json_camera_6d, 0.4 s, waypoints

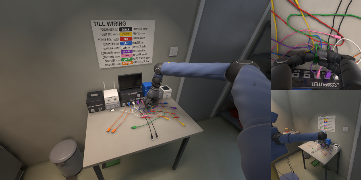R 131 138 983, -15 83 54, -88 14 -45, 7, tips 0 -16 159, 15 11 161, -15 16 161. Base. Head -17 32. Camera 1499, 0 -84 -54
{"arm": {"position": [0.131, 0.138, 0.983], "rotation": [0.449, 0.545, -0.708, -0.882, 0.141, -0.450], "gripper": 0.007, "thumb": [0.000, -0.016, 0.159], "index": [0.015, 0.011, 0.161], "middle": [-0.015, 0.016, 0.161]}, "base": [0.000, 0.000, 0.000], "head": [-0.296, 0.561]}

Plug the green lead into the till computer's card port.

{"arm": {"position": [0.128, 0.131, 1.033], "rotation": [0.318, 0.583, -0.748, -0.931, 0.042, -0.363], "gripper": 0.000, "thumb": [0.000, -0.001, 0.150], "index": [0.015, -0.001, 0.154], "middle": [-0.015, 0.002, 0.154]}, "base": [0.000, 0.000, 0.000], "head": [-0.296, 0.561]}
